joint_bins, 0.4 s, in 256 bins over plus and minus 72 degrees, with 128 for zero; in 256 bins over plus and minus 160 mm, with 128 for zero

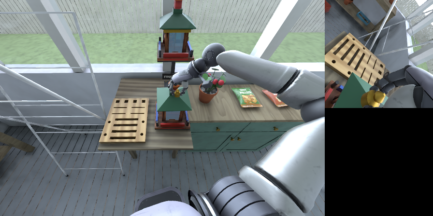R joints 142 64 45 103 -49 -58 -36, 475 -188 1073, 0 0 -100, 49 87 0, 19, tips 13 23 104, 20 55 106, 5 54 105, -8 36 47. Torso joints 771. Base. Head -15 51. Camera 124 -23 1439, 61 -17 -78, -27 -96 0

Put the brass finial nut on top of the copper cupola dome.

117 108 135 92 143 117 114 13 128 128 128 128 128 128 128 128 128 128 128 128 128 128 128 128 128 128
